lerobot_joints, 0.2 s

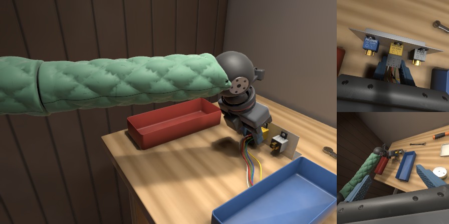R joints 29 55 -47 127 42 -32 -135, 688 -132 326, 62 68 -39, 53 -73 -43, 110. L joints 37 20 -35 67 23 -63 24, 994 250 37, 50 0 -87, 0 -100 0, 29. Torso joints 888. Camera 554 -68 373, 46 75 -48, 85 -52 0
{"right_j1.pos": 28.9, "right_j2.pos": 55.3, "right_j3.pos": -47.3, "right_j4.pos": 127.2, "right_j5.pos": 42.2, "right_j6.pos": -31.9, "right_j7.pos": -134.8, "right_grip.pos": 100, "left_j1.pos": 37.3, "left_j2.pos": 20.2, "left_j3.pos": -34.9, "left_j4.pos": 66.7, "left_j5.pos": 23.2, "left_j6.pos": -62.6, "left_j7.pos": 23.7, "left_grip.pos": 26, "t1.pos": 887.6}

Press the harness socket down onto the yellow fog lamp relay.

{"right_j1.pos": 28.9, "right_j2.pos": 55.4, "right_j3.pos": -47.2, "right_j4.pos": 127.3, "right_j5.pos": 42.1, "right_j6.pos": -31.9, "right_j7.pos": -134.8, "right_grip.pos": 100, "left_j1.pos": 37.0, "left_j2.pos": 20.4, "left_j3.pos": -34.9, "left_j4.pos": 67.3, "left_j5.pos": 23.1, "left_j6.pos": -62.7, "left_j7.pos": 23.9, "left_grip.pos": 0, "t1.pos": 887.5}
